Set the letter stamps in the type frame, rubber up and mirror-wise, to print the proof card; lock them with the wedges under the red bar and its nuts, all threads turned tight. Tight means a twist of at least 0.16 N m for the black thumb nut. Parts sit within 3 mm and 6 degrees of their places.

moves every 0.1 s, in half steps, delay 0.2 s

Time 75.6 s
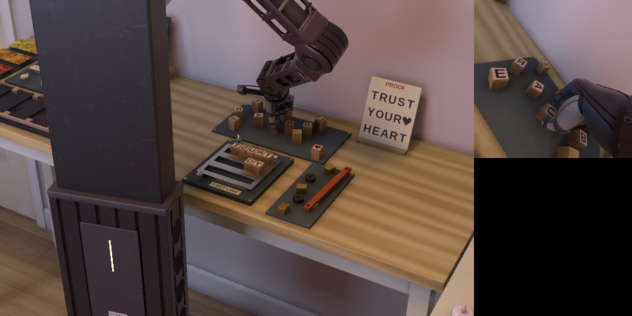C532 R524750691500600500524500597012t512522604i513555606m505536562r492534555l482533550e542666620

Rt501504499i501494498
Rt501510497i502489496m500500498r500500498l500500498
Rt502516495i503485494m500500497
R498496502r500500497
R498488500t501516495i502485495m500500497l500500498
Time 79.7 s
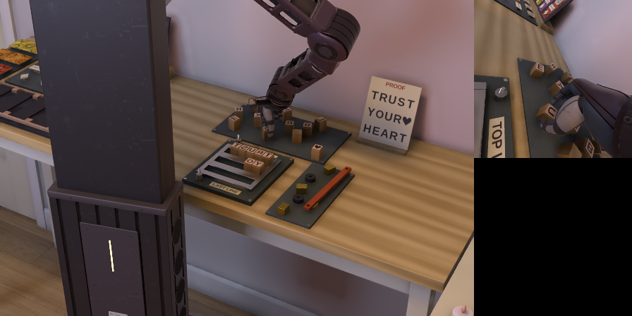C532 R520750683500600500478500598020t513517604i513562606m506537560r492534553l482533548e548659619

Rl500500501
R498492502
R498480502t500499500i500501500
R500472500500504498500
R498470500500514500500e511484491
R498478500500532500500
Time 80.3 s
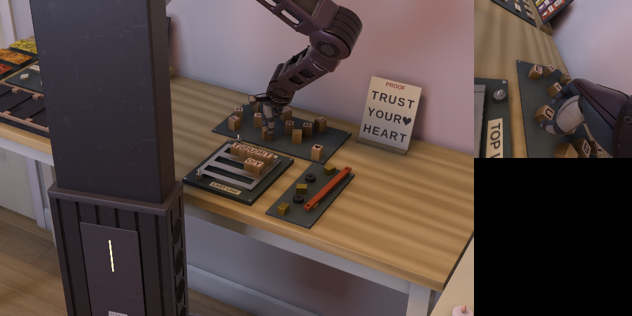C532 R520748683500600500478500598020t513517604i513561605m506537562r492534555l482533550e549658619

R498490500500550500500
R498498498500566500500
R498500498500576498500
R498500500500582498500e450550484
R498500500500582500500
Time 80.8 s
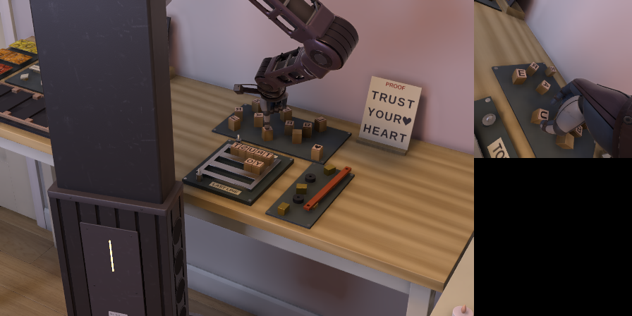C532 R520744683500600500520500598020t512516604i513562605m506537562r492534555l482533550e546660613

R498502502500584500500
R498502502500582498500
R498502500500576498500
R496502504500564498500e412552504
R496504504500552500500e374558488
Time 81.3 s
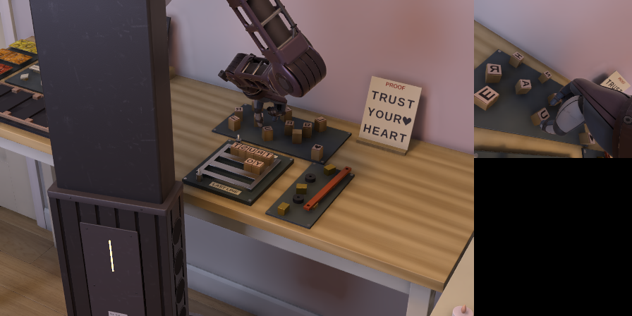C532 R520744683500600500582500558020t512516604i513562605m506537562r492534555l482533550e531674611

R498504498498538500500e376546488
R497504494498524498500e413526496
R498502500500512498500
R500502502
hold
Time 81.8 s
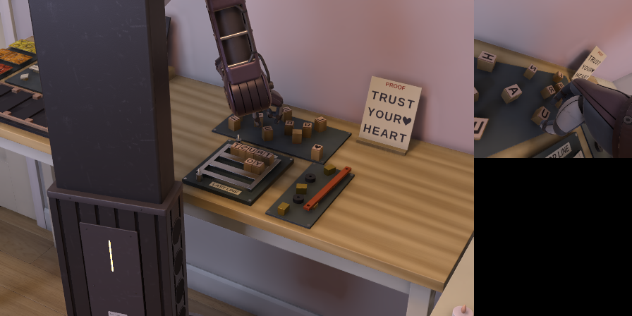C532 R520745682500600500597500524020t512516604i513562605m506537562r492534555l482533550e505686610

hold
R496512502e482504502
R498522502t500505500i500497500e468508504
R498524500e470506503
R498520500e480504504
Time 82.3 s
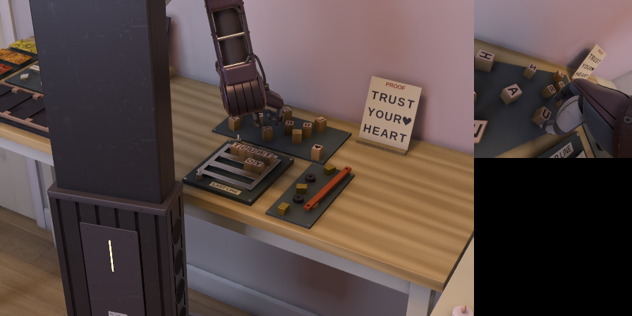C532 R520746682500600500597500523020t512517604i513562605m506537562r492534555l482533550e502686610

R498514500t500504500i500497500
Rt500504500
Ri500497500
Rt500504500i500497500
Rt500502500i500498500
Rt501508498i501493498m500500498r500500499l500500498
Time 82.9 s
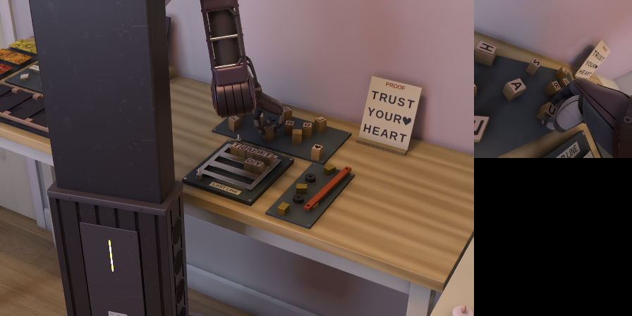C532 R520750682500600500597500523011t513524605i513558605m506537562r492534555l482533550e498687611

Rt501513496i502487496m500500497r500500498l501500498
Ri502487496
Rt501514495i502486496m500500497r500500498l501501498
Rm500500497r500500498l501500498
R498496500t501513496r500500498
R498486500m500500497r500500498l500500498
R495476494500498500500
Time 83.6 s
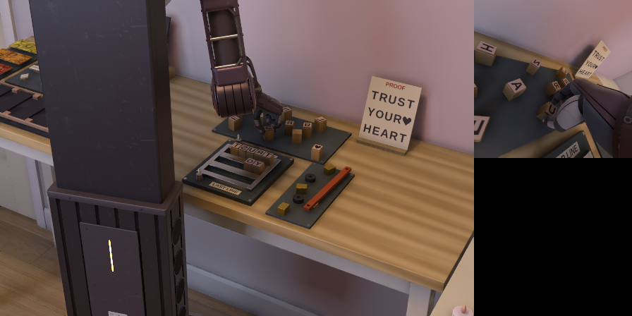C532 R520750682500600500597500523009t513525604i514556605m506537558r492534552l483533547e498687611

R488460481500486500500m500500498r500500498l500500498e490492463
R480448462500474500500m500500498r500500498l500500498e487484435
R469456437500462498500e489470407
R458470416500450498500e509450386
R453486401500442500500t502513496m500501499r500501498l500501499
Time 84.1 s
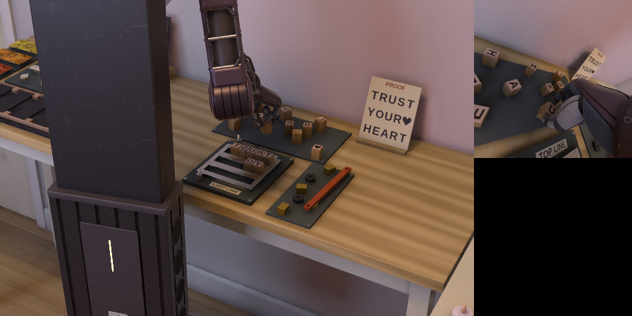C532 R518742678500600500595500532009t513525604i514556605m506537554r492534550l482533545e496685603

R448496397500442500500
R451500407500446500500e557420415
R459504422500450500500e558430443
R472516447498464502500
R482526470498478502500
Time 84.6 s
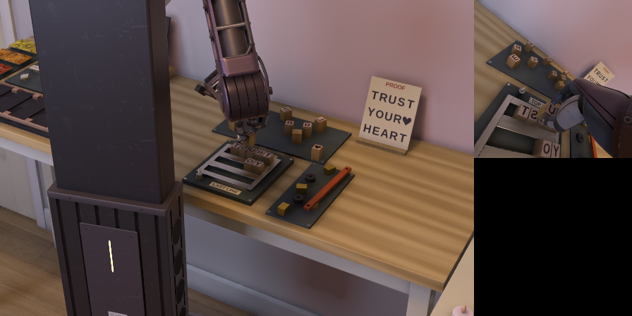C532 R506738653501600500568499573009t513525604i514556605m506538553r492535547l482534543e504668575

R490528487500490500500
R496526496
Rr499501499l500501500
R500504504
hold
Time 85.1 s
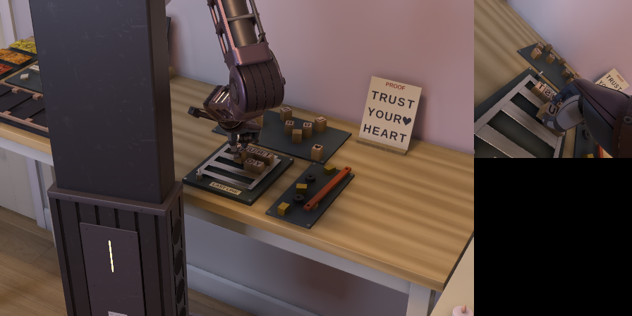C532 R502744645500600500553499585009t513525604i514556605m506538553r492535547l482534543e507663571

hold
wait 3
R500500504
hold
hold
hold
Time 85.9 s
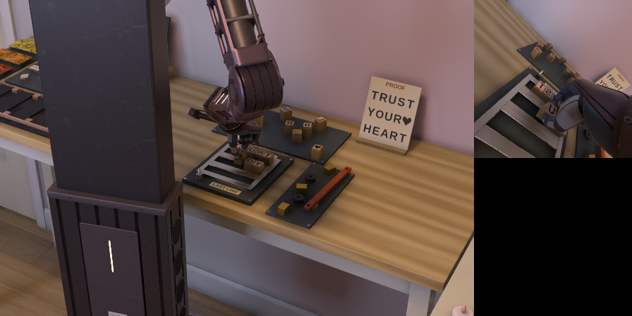C532 R502744645500600500553500585009t513525604i514556605m506538553r491536547l482535543e507663571

R500502502
R500506500500500498500
R500510500
R500512500500502496500
R502512500
R502510500
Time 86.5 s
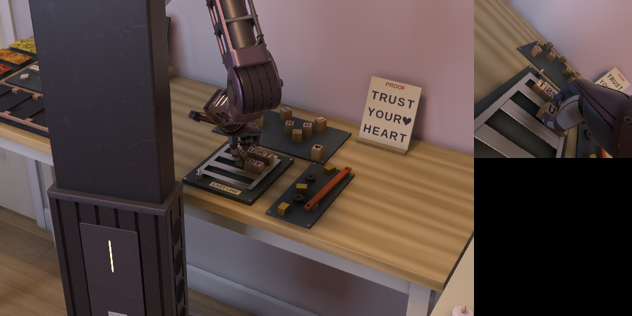C532 R503746645501600500553499585009t513525604i514556605m506538553r491536547l482535543e507664571

R500510500
R502510502
R502506502
R502504502t502512497i501489497
Rt500505499i500496499
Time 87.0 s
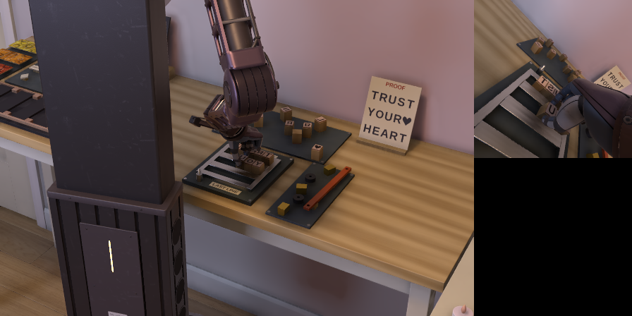C532 R503748645502600500554498584010t513525604i514556605m506538553r491536547l482535543e505665572

R500502502t500499500i500501500
Rt500498500i500503500
R498502502t500498500i500503500
hold
R498500502i500499500
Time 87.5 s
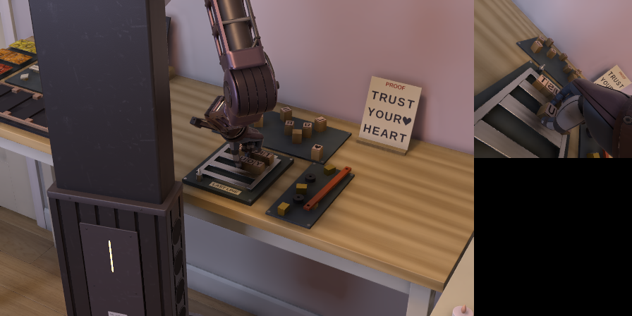C532 R504749644502600500553498584013t513522604i513558605m506538553r491536547l482535543e505665572

Ri500499500
R498488502
R500476502t500496500i500502500m500500501r500499501l500500501
R505470508498498500500i500503500m500499504r500498502
R510470519500494500500t500496500i500503500m500500505r500499505l501498505e539492506
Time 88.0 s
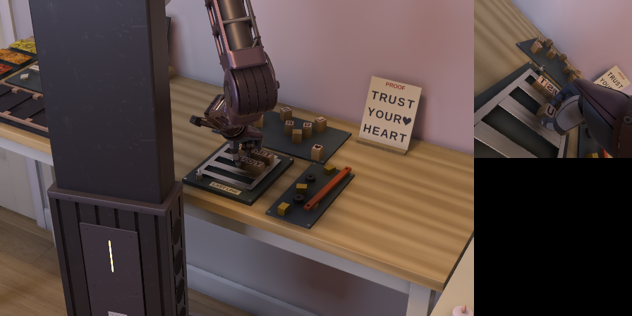C532 R504747644503600500553498584014t513521604i513558605m506538553r491536547l482535543e505665572

R525480541500490500500m500500505l500499503
R541492564500486502500t500498500i500502501m500500505r500500503
R556498586500482502500r500500502l501499502
R568500603498480502500m499499503l501499503
R573500611498480500500i499500500r500500502
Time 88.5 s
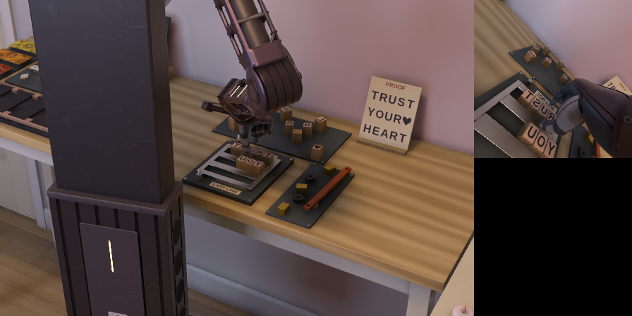C532 R510742654502600500546499589020t513517604i513562605m506537560r491534552l481534546e516664576

R575500612500480500500e580498602
R568504601500480502500m500500501r500500502l500500501
R558508584500482502500
R541508562500486502500
R525506539500490500500
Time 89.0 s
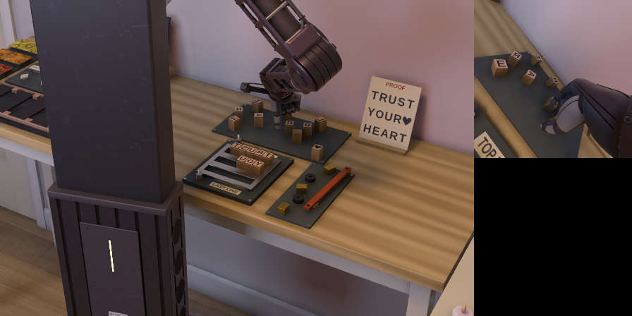C532 R529743682501600500529500596021t513516604i513562606m505536562r491534555l482533550e537666601

R510504519
hold
hold
hold
hold
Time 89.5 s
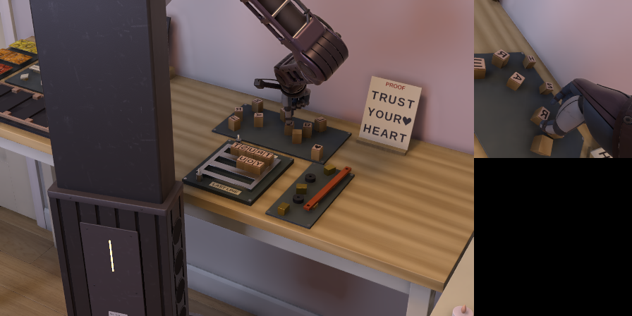C532 R534745689500600500523500597021t513516604i512562606m505536562r491534555l482533550e541665611

hold
hold
R496500498
hold
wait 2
R498512500
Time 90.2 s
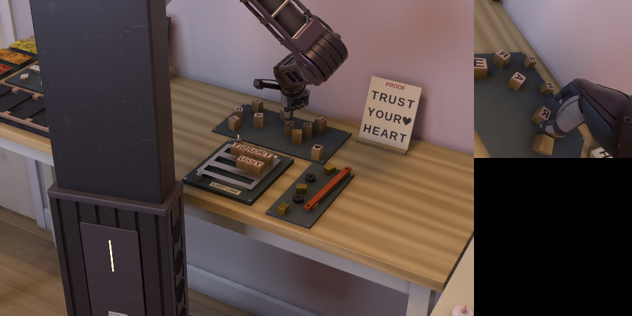C532 R534745689500600500523500597021t513516604i512562606m505536562r491534555l482533550e541665610

R498524500t500505500i500494500
R498526500
R498520500i500494500
R498512500t499504500i500493500
Rt500504500i501494500
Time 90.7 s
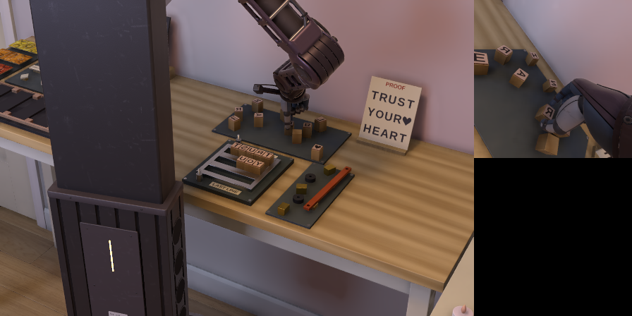C532 R534749689500600500523500597016t513519604i513559606m505536562r491534555l482533550e539667611

Rt500504500
Rt501505499i501494498
Rt501510497i501488496m500500498r500500498l501501498
Rt502515495i502484494m500500497
R498498500r500500498
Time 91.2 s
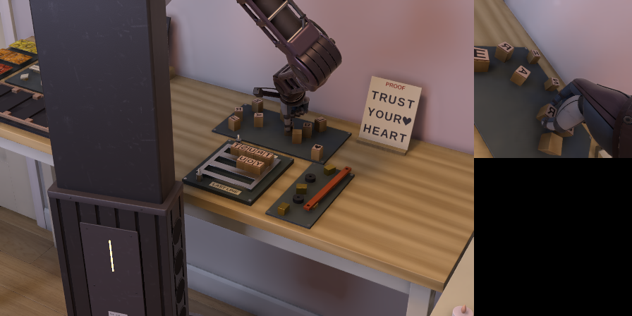C532 R534750689500600500523500597011t513522605i513554606m505536562r491534555l482533550e538668611

R498488500t502516496i503485495m500500497r500500498l500500498
R498476500t501516496m500500497r500500498
R498458498r500500498l500500498
R493448495m500500497r500500498l500500498
R480454482500504500500
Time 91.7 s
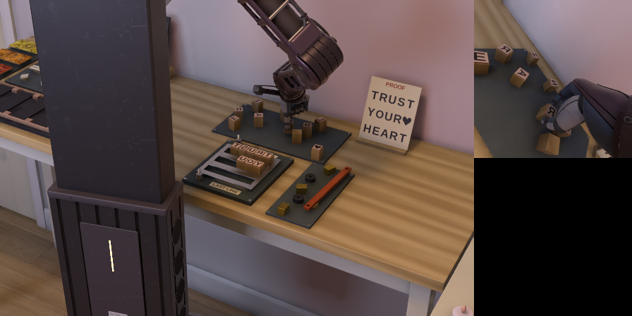C532 R534748689500600500523500597010t513522604i514553605m505537558r491534552l482533547e539667611

R466468466500510500500m500500497r500500498l500501498
R450484447500514500500
R434494431500516500500t502516496m500501498r500501498l500501498e463508438
R422500418500518500500
R420502412500520500500
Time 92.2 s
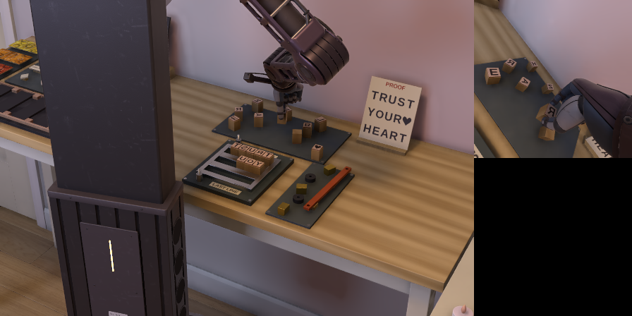C532 R528738682500600500529500596010t513522604i514553606m505537554r491534549l482534544e539664602

R417500411500520500500
R420500414500520500500m500500499r500501499e421498424
R431502427500518500500
R443504440498516500500
R461516460498510500500t503516495
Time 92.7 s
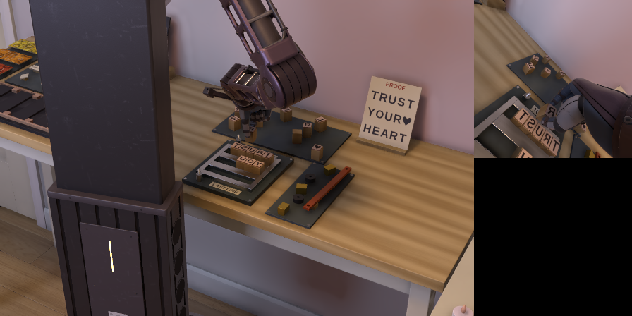C532 R507738658500600500546500589010t513523605i514553606m505538553r492535548l481535543e521665581

R475528479500506500500
R489530493
R496524498
R498514502
hold
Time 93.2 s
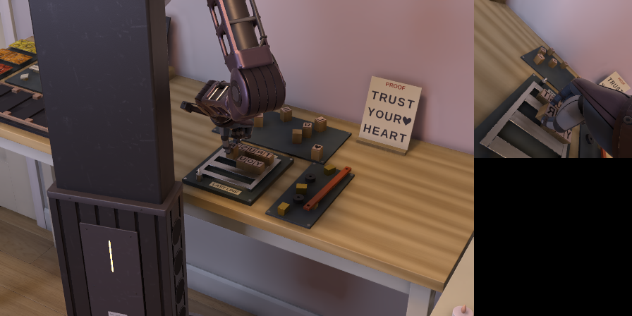C532 R497742648500600500553500585010t514523604i514553606m505537552r492536547l481535543e508665574

hold
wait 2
R500500502
R502500504
hold
hold
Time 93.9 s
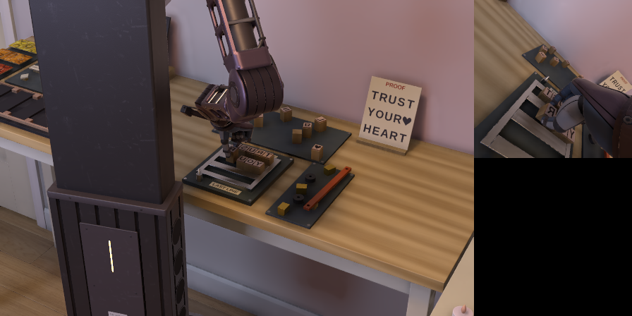C532 R498744648500600500553500585010t514523604i514553606m505537552r492536547l481535543e508666574

hold
R498502502498500498500
R500506502498500496500
R502510502498502496500
R502510502498502496500
R502510500
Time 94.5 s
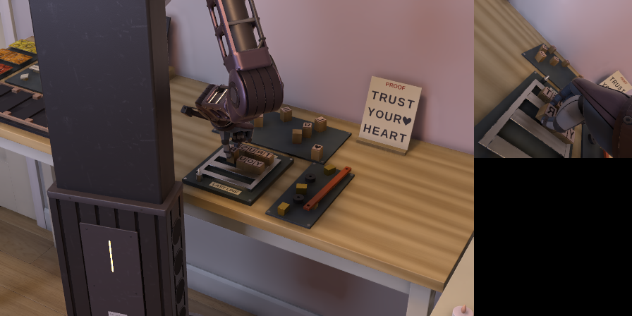C532 R498745648501600499553500585010t514523604i514553606m505537552r492536547l481535543e507667575

R500510500
R500510502
R500510502
R502508502
R502504502t502512497i501489497
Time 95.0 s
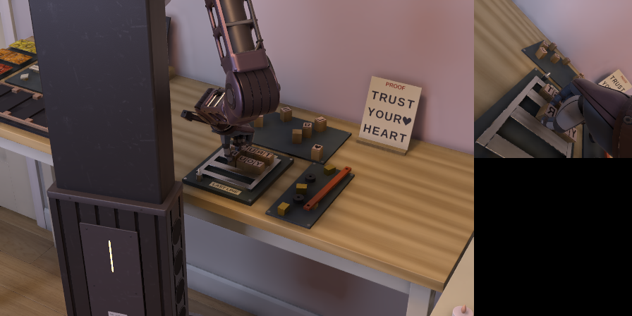C532 R499747648503600498554500584011t514522604i514553606m505537552r492536547l481535543e506668575

Rt501504499i500496499
R500502502t500499500i500501500
Rt500497500i500503500
Rt500495500i500505500
Rt499495500i499507500m500499504r500500501l500500502
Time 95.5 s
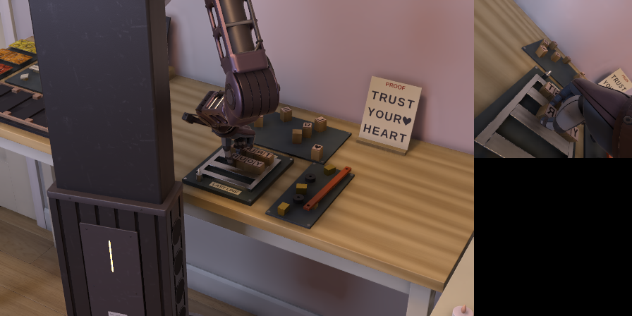C532 R499749648503600498554500584012t514521605i514554606m505537552r492536547l481535543e506668576

Rt499497500i499505500m500500505r500498505l500499503
Rt499501500i499502500m500500505r500499504l501498505
Rm500500505l500499503
Rm500500505r500499503l500500503
R498494502m500500502l500500501e510498501
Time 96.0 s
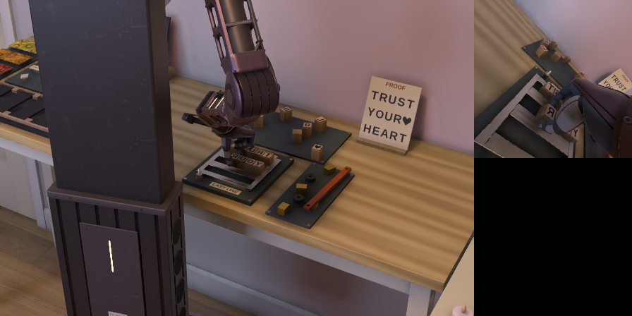C532 R499749648503600498554500584020t513516605i513560606m505537557r492534551l482534546e506668576

R498482502i500500499m500500502r500499503l501500501
R504472504t500498500i500502500l501500501
R515470504500498500500
R533476510m500500501r500500501l500500501
R558488516500498500500
